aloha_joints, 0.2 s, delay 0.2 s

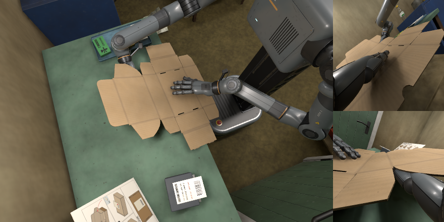R joints 40 24 -18 55 92 -80 -68, 609 -120 788, -17 39 -90, 25 90 34, 28, tips 57 103 74, 33 143 97, 6 153 101, -22 144 97. L joints -9 31 -61 111 -50 -39 69, 384 -18 756, 38 -17 -91, -83 38 -41, 31, tips 60 -103 74, 33 -144 95, 6 -157 96, -22 -148 92. Torso joints 644. Base. Camera 622 294 1657, -10 -28 -96, -93 36 -1
[-0.159, 0.540, -1.060, 1.945, -0.865, -0.681, 1.202, 0.33, 0.060, -0.103, 0.074, 0.033, -0.144, 0.095, 0.006, -0.157, 0.096, -0.022, -0.148, 0.092, 0.698, 0.423, -0.314, 0.954, 1.611, -1.390, -1.180, 0.29, 0.057, 0.103, 0.074, 0.033, 0.143, 0.097, 0.006, 0.153, 0.101, -0.022, 0.144, 0.097, 0.644, 0.000, 0.000, 0.000]

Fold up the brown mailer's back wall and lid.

[-0.139, 0.534, -1.074, 1.958, -0.745, -0.736, 1.120, 0.29, 0.057, -0.104, 0.074, 0.033, -0.142, 0.097, 0.006, -0.152, 0.100, -0.021, -0.142, 0.099, 0.697, 0.501, -0.401, 1.149, 1.606, -1.550, -1.201, 0.29, 0.059, 0.103, 0.073, 0.033, 0.143, 0.097, 0.006, 0.153, 0.101, -0.022, 0.144, 0.097, 0.644, 0.000, 0.000, 0.000]
